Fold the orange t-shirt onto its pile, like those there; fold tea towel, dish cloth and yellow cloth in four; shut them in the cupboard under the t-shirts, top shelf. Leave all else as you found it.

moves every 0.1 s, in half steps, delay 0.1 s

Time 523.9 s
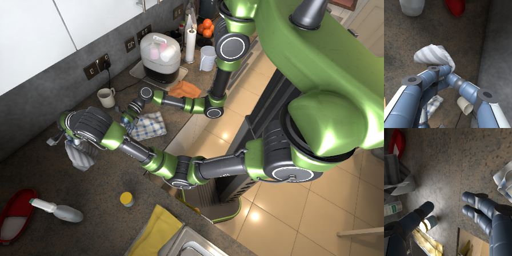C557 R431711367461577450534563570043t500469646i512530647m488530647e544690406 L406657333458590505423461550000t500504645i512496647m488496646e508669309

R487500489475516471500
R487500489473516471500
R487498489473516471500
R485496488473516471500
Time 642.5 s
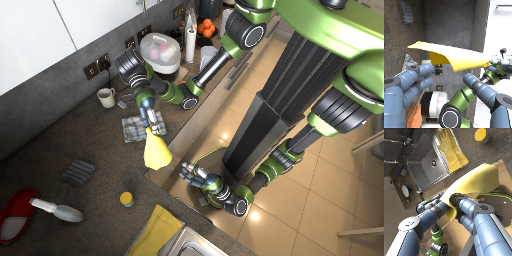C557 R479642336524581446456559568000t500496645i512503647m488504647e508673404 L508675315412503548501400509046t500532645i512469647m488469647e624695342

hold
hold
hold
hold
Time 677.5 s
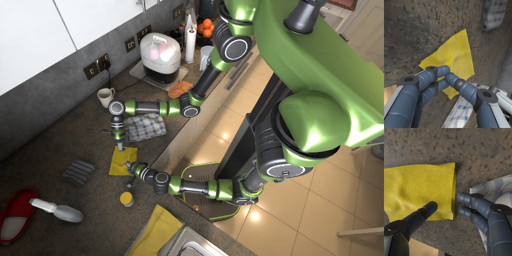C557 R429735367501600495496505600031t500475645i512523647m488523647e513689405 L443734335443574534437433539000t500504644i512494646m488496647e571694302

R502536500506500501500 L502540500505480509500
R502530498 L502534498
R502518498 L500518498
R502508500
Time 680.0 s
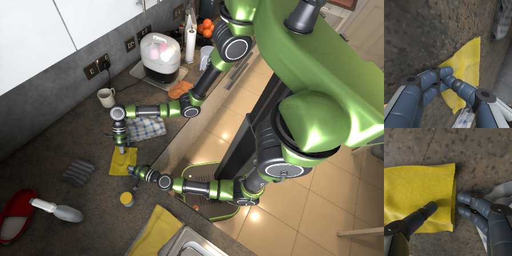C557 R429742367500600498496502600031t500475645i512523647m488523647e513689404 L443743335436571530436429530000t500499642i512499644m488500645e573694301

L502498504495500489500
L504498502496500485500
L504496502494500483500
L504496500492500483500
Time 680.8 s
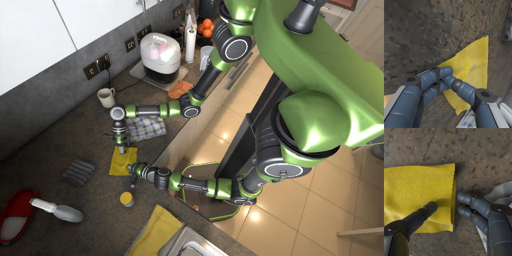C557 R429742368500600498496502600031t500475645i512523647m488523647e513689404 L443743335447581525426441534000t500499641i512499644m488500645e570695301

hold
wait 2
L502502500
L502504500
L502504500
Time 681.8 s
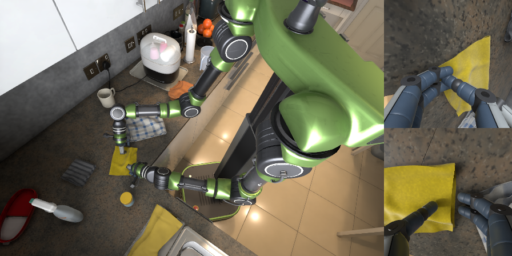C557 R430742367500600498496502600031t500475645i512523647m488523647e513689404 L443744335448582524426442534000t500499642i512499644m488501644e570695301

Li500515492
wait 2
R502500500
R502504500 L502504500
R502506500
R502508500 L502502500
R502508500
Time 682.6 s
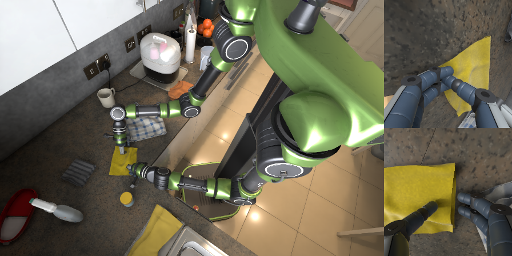C557 R430743368500600498496502600031t500475645i512523647m488523647e513689404 L443744335448582524426442534000t500499642i512500644m488501644e570695301

R502510500
Ri500501500
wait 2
R502508498t500505500i500496500m500496500 L502504500
R502506498
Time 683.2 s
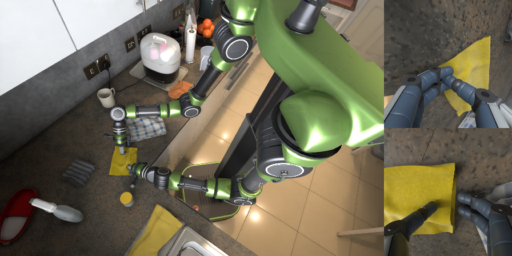C557 R430743368500600498496502600031t500475645i512523646m488523646e513689404 L443744335448582524426442534000t500499642i512500644m488501644e570695301

R502506496
R502506496t500504500i500496500m500496500
R502506496t500504501
R502504496t500504501i500497501m500497501
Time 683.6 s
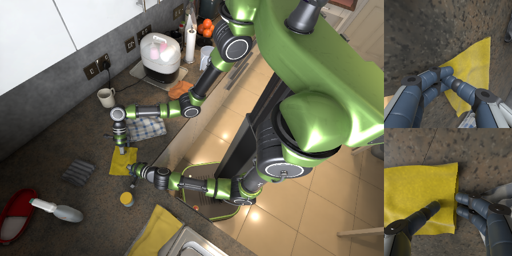C557 R429743367500600498496502600022t500480645i512519646m488519646e513689404 L443744335448582524426442534000t500499642i512500644m488501644e570695301

R502506496t500504501i500497501m500497501
R502506496t500505500i500496500m500496500
Rt500506500i500495500m500495500
R502506498t500506500i500495500m500495500
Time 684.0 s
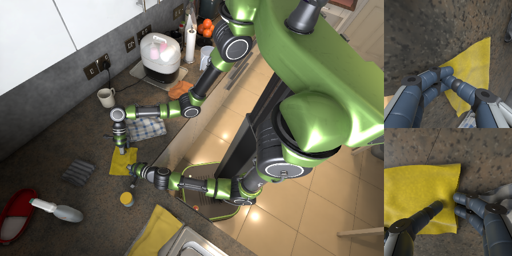C557 R429743366500600497496503600014t500485646i512516647m488516647e513689404 L443744335447582524426442534000t500499642i512500644m488501644e570695301

R502506498t500505500i500495500m500495500
R502506496t500499500i500495500m500495500
Rt500498500i500495500m500495500
R502506496i500494500m500495500
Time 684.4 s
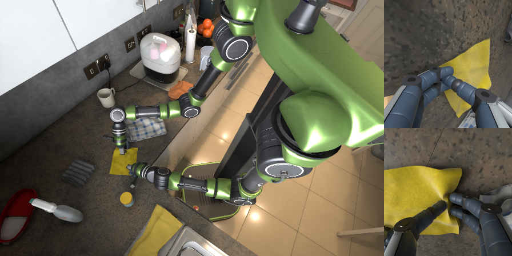C557 R429743365500600497496503600004t500490645i512511647m488510647e513689404 L443744335448582524426442534000t500499642i512500644m488501644e570695301

Ri500495500m500495500
Ri500494500m500495500
R504506498i500494500m500495500
Ri500497500m500497500
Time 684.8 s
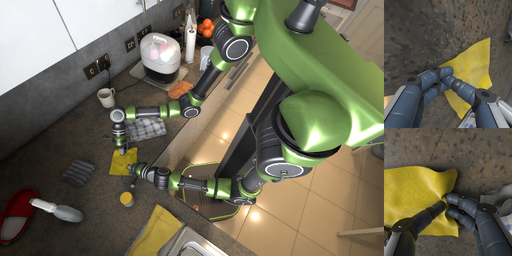C557 R429743365500600498496502600000t500488645i512506647m488505647e513689404 L443744335447582524426442534000t500499642i512500644m488501644e570695301

Rt500512496i500492496m500491496
Rt500522489i500484491m500484491
Rt500529483i500478487m500478487
hold
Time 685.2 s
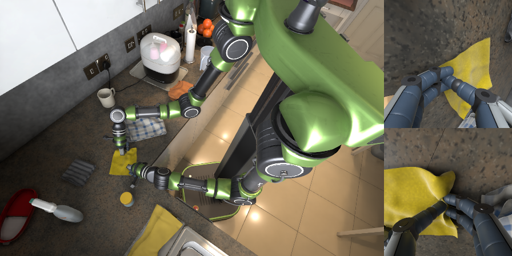C557 R430743364500600498496502600000t500490645i512502646m488502646e513689404 L443744335448582524426442534000t500499642i512500644m488501644e570695301

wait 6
R502502498
R502496496504500498500
R503488490510500499500
R502478486514500502500 L502502500
R500474482518500502500m500480488
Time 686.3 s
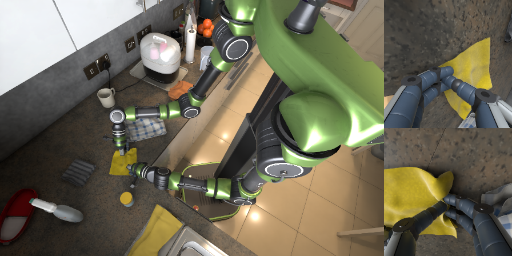C557 R430743364501600500496500600000t500490644i512502646m488501646e513689403 L443744335448582524426442534000t500499642i512500644m488501644e570695301

R500472482520500502500
R502474482522500500500
R502478480524500501500
R502480478524500501500
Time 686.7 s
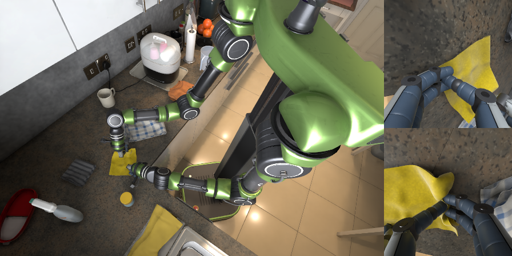C557 R430738361500599512496488599000t500490644i512502646m488501646e511688400 L443744335448582524426442534000t500499642i512500644m488501644e570695301

R503482476526500501500
R503486474526500501500
R503490472526500501500
R503492472526500501500 L502504500
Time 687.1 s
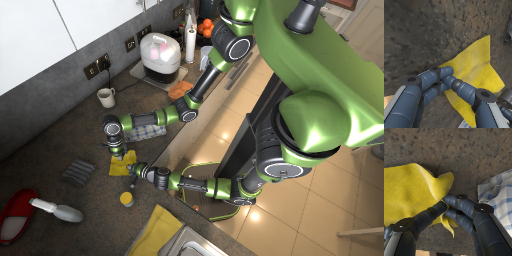C557 R430735357499596527496473596000t500491644i512502646m488501646e508686395 L443744335448582524426442534000t500499642i512500644m488501644e570695301

R503496472526500501500
R501498470524500501500 L502502500
R501500470524500501500
R503502474520500502500
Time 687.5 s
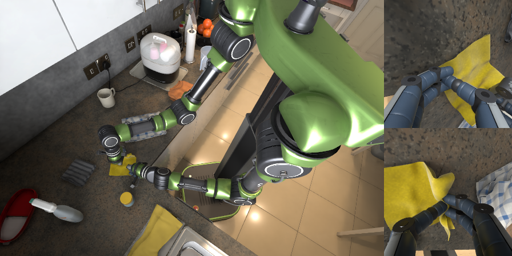C557 R430734353499591542496458591000t500491644i512502646m488501646e505683388 L443744335448582524426442534000t500499642i512500644m488501644e570695301

R502500480514500502500
R503500490508500501500
hold
hold
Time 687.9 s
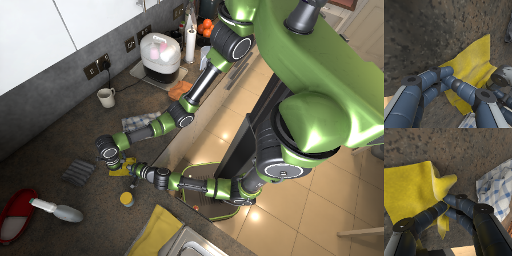C557 R430734349498586551497449586000t500491644i512502646m488501646e503680383 L443744335448582525426442534000t500499642i512500644m488501644e570695301

hold
R502500500
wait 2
R502500498502500500500
R501500494506500501500
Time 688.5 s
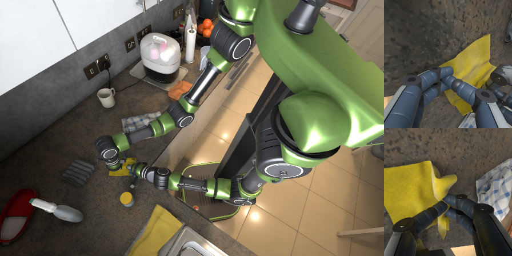C557 R430735349499586551497448586000t500491644i512502646m488501646e503680383 L443744335448582524426442534000t500499642i512500644m488501644e570695301

R502502486510500501500
R500504482512500501500
R500506480514500502500
R500508478514500502500
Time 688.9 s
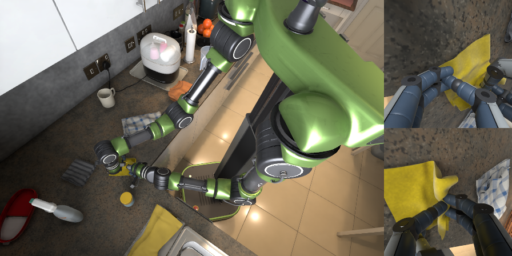C557 R430735347498582557497443582000t500491644i512502646m488501646e501678380 L443744335448582524426442534000t500499642i512500644m488501644e570695301

R500510480514500502500
R500510480512498501500
R502512482510498501500
R502512482508500501500
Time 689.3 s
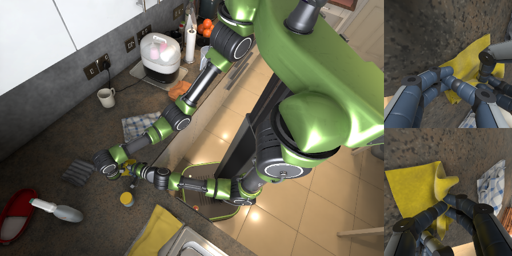C557 R430737343498577563497436577000t500491644i512502646m488501646e499674375 L443744335448582524426442534000t500499642i512500644m488501644e570695301

R502510486506500501500
R501508490506500501500 L502504502
hold
R502502498
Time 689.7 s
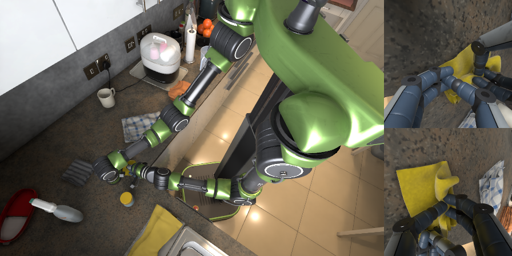C557 R430739340497574567497433574000t500491644i512502646m488501646e497671371 L443744335448582524426442534000t500499642i512500644m488501644e570695301

L502502502
hold
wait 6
R500500502 L506498501
L512494499
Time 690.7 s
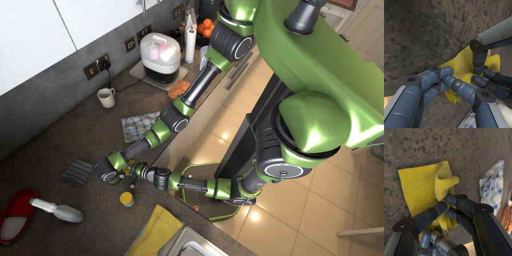C557 R430739340497574567497433574000t500491644i512502646m488501646e496670370 L443744335448582525426442534000t500499642i512500644m488501644e570695301

L518486500
L524478501500498500500
L525474509500498502500m500517490
L525478515502500504500
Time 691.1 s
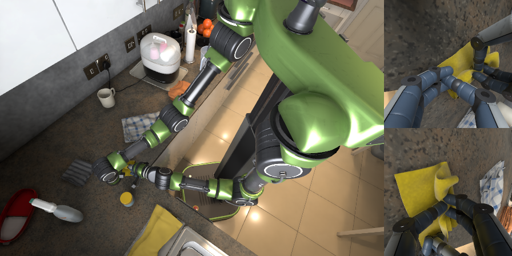C557 R429740340497574567497433574000t500491644i512502646m488501646e496670370 L446742335448582524426442534000t500498641i512499644m488501644e573694301

L520482522501500506500
R502498502 L515484528503500506500
L506488533
L496492534t500481488i500514492
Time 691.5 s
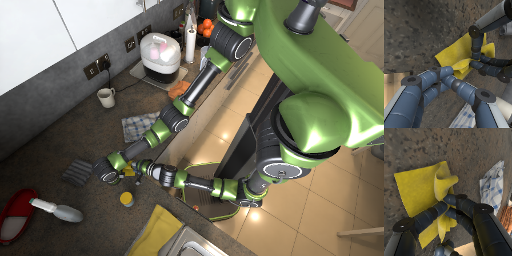C557 R430739340497574567497433574000t500491644i512502646m488501646e496670370 L449739338445580525427440533000t500498641i512499644m488501644e576694300

L488494535t500486491i500511494m500513493
L484496534t500492495i500505497m500507496
L481500530t500497498i500501499m500503498
L479504524t500503501i500497501m500498500
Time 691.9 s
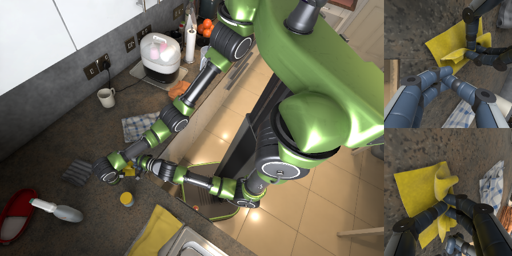C557 R430739340497574567497433574000t500491644i512502646m488501646e496670370 L448738344445579525428439533000t500499642i512498644m488500645e574694300

L478512514t500504502i500496502m500498501
L481520508t500504501m500498501
L488520503i500497501
L496516502t500498499i500501499m500503499
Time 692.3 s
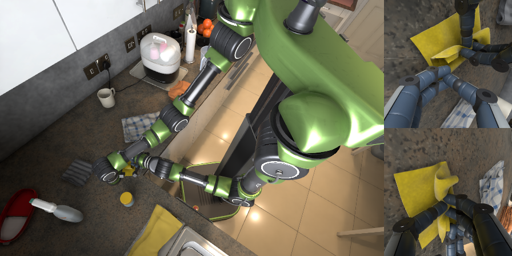C557 R430739340497574567497433574000t500491644i512502646m488501646e496670370 L443740347445579525428439533000t500501642i512495646m488497646e569695301

L500510500t500488493i500510495m500511494
Lt500479486i500517490m500518489
Lt500479486i500517490m500518489
Lt500481488
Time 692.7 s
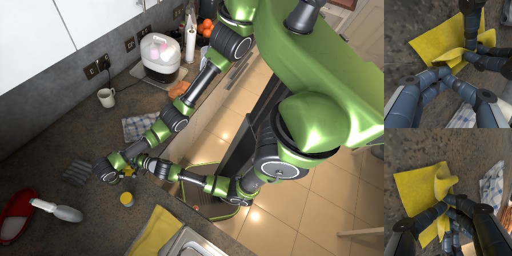C557 R430739340497574567497433574000t500491644i512502646m488501646e496670370 L443742346445579525428439533000t500499641i512497644m488499645e568695301

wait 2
Lt500481488i500516491m500518490
L502498504
hold
Li500516492
hold
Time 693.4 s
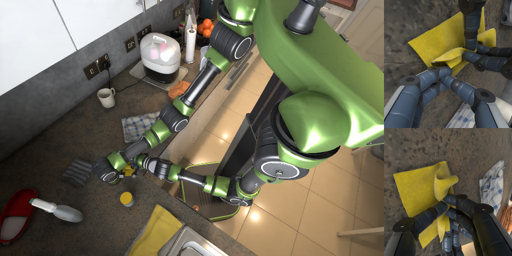C557 R430739340497574567497433574000t500491644i512502646m488501646e496670370 L443742347445579525428439533000t500497641i512498644m488500644e568695301

hold
L502502502i500516491
L502506502
L502510502
L502510502
L502510500
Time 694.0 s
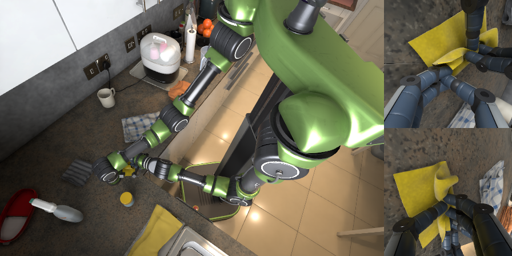C557 R430739340497574567497433574000t500491644i512502646m488501646e496670370 L443743347445579525428439533000t500497641i512498644m488500644e567695301

L502512500
hold
hold
hold
